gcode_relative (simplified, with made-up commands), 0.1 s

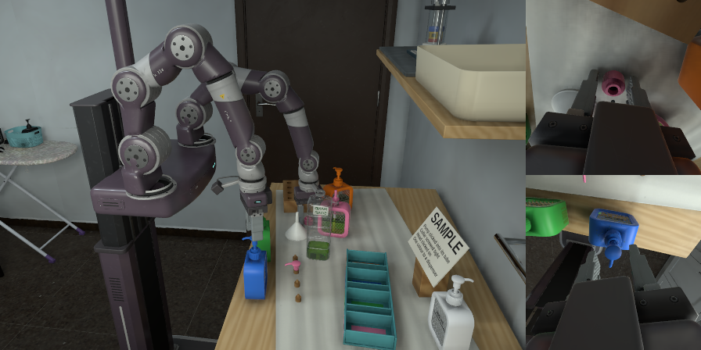R 331 -187 196, 0 0 -100, 42 -91 0, 45. L 450 186 28, 0 0 -100, 95 30 0, 44. Base. Camera 518 -1069 742, -16 90 -40, 99 17 -3

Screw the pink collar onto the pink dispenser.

T2 G91 G1 X0.1 Y-0.1 Z-1.2
